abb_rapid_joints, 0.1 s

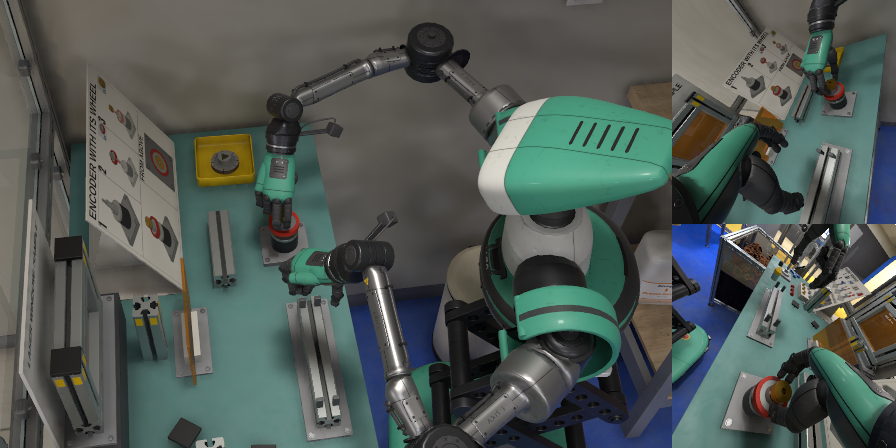R joints 106 57 -99 93 124 -65 -58, 509 -181 112, 1 -1 -100, 8 100 0, 38, tips 15 20 124, 24 73 125, 6 73 125, -10 40 66, -22 39 59. L joints 100 51 -74 125 76 -77 46, 440 64 203, 0 0 -100, -87 49 0, 68, tips 15 -5 125, 24 -88 126, 6 -88 126, -10 -40 66, -21 -39 60. Torso joints 240. Base. Camera 437 942 1502, -2 -62 -78, -100 -2 4
T_ROB_R: MoveAbsJ [105.7,57.0,-99.3,92.8,124.5,-64.8,-58.0], vmax, fine, tool0;
T_ROB_R: g_MoveTo 38.1;
T_ROB_R: Set_thumb [15.5,20.2,124.2];
T_ROB_R: Set_index [23.9,73.3,125.3];
T_ROB_R: Set_middle [6.1,73.3,125.2];
T_ROB_R: Set_ring [-9.9,40.3,65.9];
T_ROB_R: Set_little [-21.5,39.2,59.4];
T_ROB_L: MoveAbsJ [100.3,51.1,-74.5,125.3,75.8,-77.3,46.1], vmax, fine, tool0;
T_ROB_L: g_MoveTo 68.2;
T_ROB_L: Set_thumb [14.6,-4.8,124.5];
T_ROB_L: Set_index [24.0,-87.9,125.6];
T_ROB_L: Set_middle [6.3,-88.1,125.7];
T_ROB_L: Set_ring [-9.6,-40.0,66.0];
T_ROB_L: Set_little [-21.0,-38.9,59.7];
Set_torso [240.3];
Set_base [0.0,0.0,0.0];

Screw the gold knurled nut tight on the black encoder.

T_ROB_R: MoveAbsJ [101.5,46.4,-94.7,77.7,129.6,-84.9,-85.1], vmax, fine, tool0;
T_ROB_R: g_MoveTo 38.6;
T_ROB_R: Set_thumb [15.6,19.5,124.3];
T_ROB_R: Set_index [23.4,73.1,125.3];
T_ROB_R: Set_middle [6.2,73.4,125.1];
T_ROB_R: Set_ring [-9.9,40.3,65.7];
T_ROB_R: Set_little [-21.4,39.3,59.4];
T_ROB_L: MoveAbsJ [100.3,51.1,-74.4,125.3,75.8,-77.3,46.1], vmax, fine, tool0;
T_ROB_L: g_MoveTo 67.8;
T_ROB_L: Set_index [24.0,-88.1,125.6];
T_ROB_L: Set_middle [6.3,-87.7,125.6];
T_ROB_L: Set_ring [-9.7,-40.1,65.6];
T_ROB_L: Set_little [-20.8,-38.8,59.7];
